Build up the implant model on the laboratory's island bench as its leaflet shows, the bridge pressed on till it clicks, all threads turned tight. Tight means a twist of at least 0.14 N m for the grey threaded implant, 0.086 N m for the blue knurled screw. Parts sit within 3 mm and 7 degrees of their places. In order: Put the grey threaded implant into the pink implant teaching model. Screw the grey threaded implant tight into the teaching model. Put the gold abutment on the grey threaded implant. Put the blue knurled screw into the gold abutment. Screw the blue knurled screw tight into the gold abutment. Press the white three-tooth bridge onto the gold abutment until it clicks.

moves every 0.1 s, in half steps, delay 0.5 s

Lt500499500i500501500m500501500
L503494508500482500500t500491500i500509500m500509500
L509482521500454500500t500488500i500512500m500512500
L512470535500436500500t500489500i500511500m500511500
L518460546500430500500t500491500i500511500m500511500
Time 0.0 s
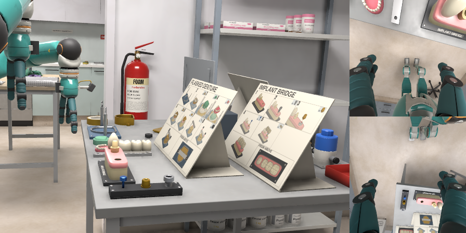C511 R414542478499600499456500590126t500425646i512574647m488574647e425506407 L421573560500600500544500410126t500575645i512426647m488426647e362526606

L521454556500430500500t500493500i500511500m500511500
L524450562502430500500t500494500i500511500m500511500
L526446565502430500500t500494500i500511500m500511500
L526446565500432500500t500494500i500511500m500511500e502472484
L524454562500432500500t500493500i500511500m500511500
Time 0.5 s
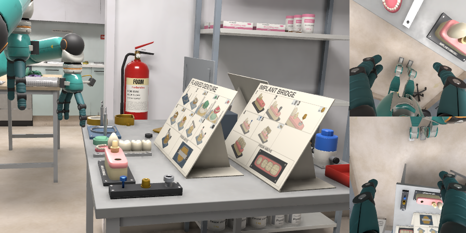C511 R414542478499600499456500590126t500425646i512574647m488574647e425506407 L424567567500600499577500436105t500562646i512440647m488440647e361524606

L521462556502432500500t500492500i500511500m500511500
L515482542502432500500t500491500i500512500m500512500
L509504523502432500500t500491500i500512500m500512500
L505512509502448500500t500491500i500505500m500505500
Lt500491500i500505500m500505500
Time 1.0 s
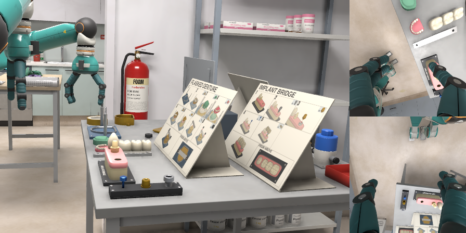C511 R414543478499600499456500590126t500425646i512574647m488574647e425506407 L430553584500600499600500495079t500552646i512456647m488456647e361518603

L500502500500494500500t500489500
Lt500496499i500506499m500506499
Lt500483495i500515496m500515496
Lt500497499i500502499m500502499
Lt500487497i500507498m500507498 B503499495
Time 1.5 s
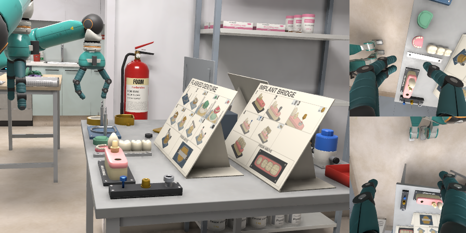C511 R414542478499600499456500590126t500425646i512574647m488574647e425506407 L432552590500600500590500543054t500539646i512469647m488469647e362517601

Lt500504502i500492502m500492502 B509495482
B518490465
B526486451
B532482440
B535480433
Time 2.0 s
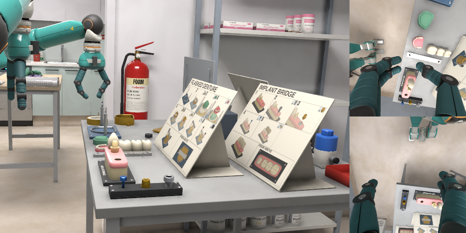C511 R414542477500600499456500590126t500425646i512574647m488574647e426506406 L433552590500600500590500543032t500527644i512477645m488477645e363517601

L500500498 B536480432
B533482436
B528484446
B521488460
B512493476
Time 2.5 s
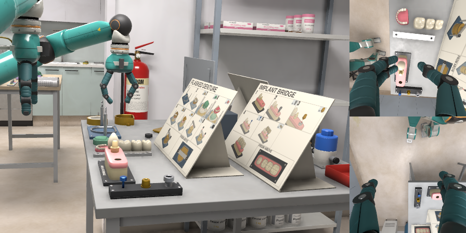C511 R429543456499600499476500597126t500425646i512574647m488574647e425506387 L472553562500600500597500523041t500530645i512471647m488471647e400517590

hold
hold
hold
hold
hold
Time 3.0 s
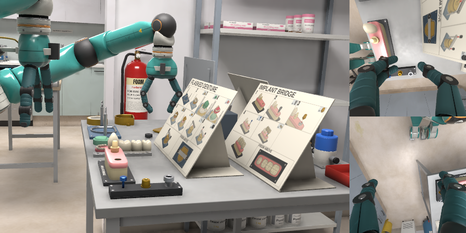C511 R438543438499600500492500600126t500425646i512574647m488574647e422506368 L496553536499600500600501508041t500530645i512471647m488471647e433517573

hold
hold
L502508486500472500500
L508516467500442500500
L512526448500430500500
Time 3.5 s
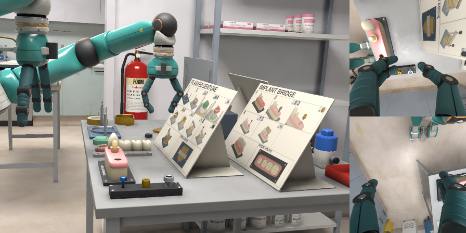C511 R437543438499600500491500600126t500425646i512574647m488574647e422506368 L495553537500600500600500508041t500530645i512471647m488471647e433517573

L513530438500430500500
L515536428500430500500
L517540423500430498500
L515546426500430498500
L514552430500430500500
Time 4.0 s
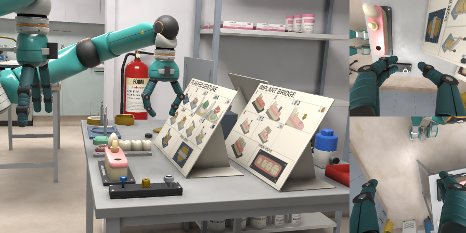C511 R437542439499600500491500600126t500425646i512574647m488574647e422506368 L496557529499600500589501546041t500530645i512471647m488471647e435517569

L513562440500430500500
L510570452500430498500
L506568471500430498500e507518489
L501564490498430500500e506514499
L500550498498430500500
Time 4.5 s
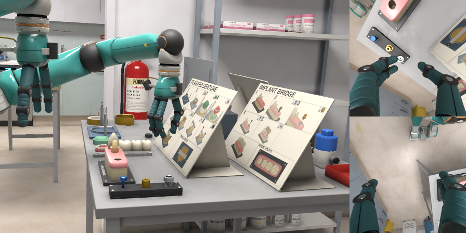C511 R437542439499600500491500600126t500425646i512574647m488574647e422506368 L500567511500600500548500587041t500530645i512471647m488471647e442521556

L500534502500436498500
L500518500500460498500
L500506500500484500500
L500500500
hold
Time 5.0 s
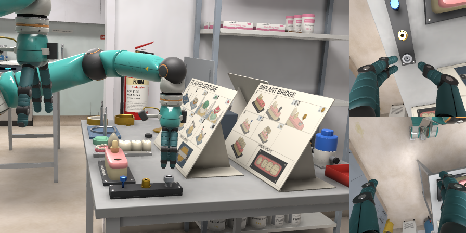C511 R437542439499600500491500600126t500425646i512574647m488574647e422506368 L502584504500600500485500599041t500530645i512471647m488471647e444525553

L500502500
L500510500
L502520500
L504524500
L502524500
L500518500
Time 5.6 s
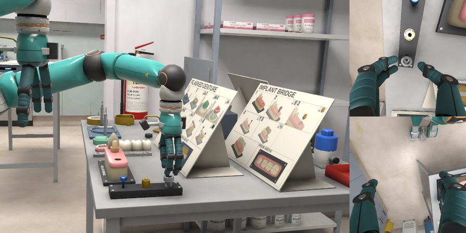C511 R437542439499600500491500600126t500425646i512574647m488574647e422506368 L502587504500600500467500595041t500530645i512471647m488471647e445526553

L500510500
L500504500
L500502500
hold
hold
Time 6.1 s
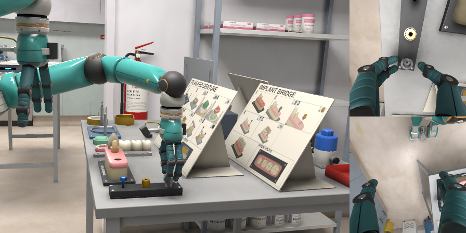C511 R437542439499600500491500600126t500425646i512574647m488574647e422506368 L502592504500600500468500595041t500530645i512471647m488471647e445529553

Lt500495500i500505500m500505500
hold
Li500505500m500505500
Lt500495500i500505500m500505500
Lt500495500i500505500m500505500
Li500505500m500505500
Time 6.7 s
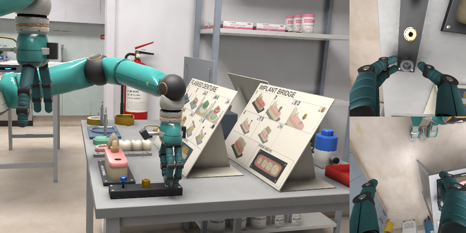C511 R437542439499600500491500600126t500425646i512574647m488574647e422506368 L502593504500600500467500595038t500528645i512473647m488473647e445529553

Lt500495500i500505500m500505500
Lt500495500i500505500m500505500
Lt500498500i500505500m500501500
Li500501500m500502500
Lt500494498i500504498m500505498
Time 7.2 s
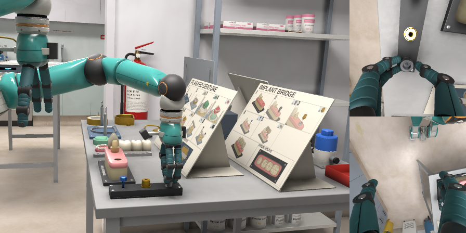C511 R437542439499600500491500600126t500425646i512574647m488574647e422506368 L502593504500600500467500595025t500521645i512480647m488480647e445529553

Lt500489496i500507497m500509497
Lt500488496i500508497m500510497
Li500508497
L500490500t500489496
L500472500500502500500
L498450502
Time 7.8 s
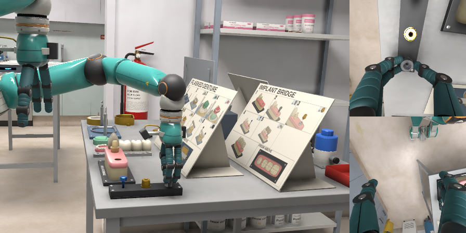C511 R437542439499600500491500600126t500425646i512574647m488574647e422506368 L502593504500600500467500595019t500519646i512483647m488482647e445529553

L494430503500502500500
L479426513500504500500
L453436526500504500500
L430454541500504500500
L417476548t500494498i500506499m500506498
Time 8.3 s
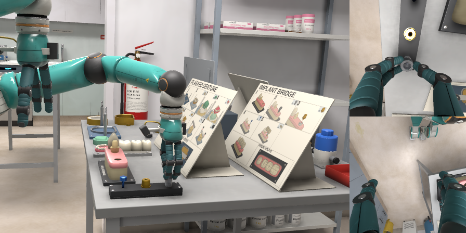C511 R437542439499600500491500600126t500425646i512574647m488574647e422506368 L502587504500600500468500595018t500518645i512483646m488482647e445526553

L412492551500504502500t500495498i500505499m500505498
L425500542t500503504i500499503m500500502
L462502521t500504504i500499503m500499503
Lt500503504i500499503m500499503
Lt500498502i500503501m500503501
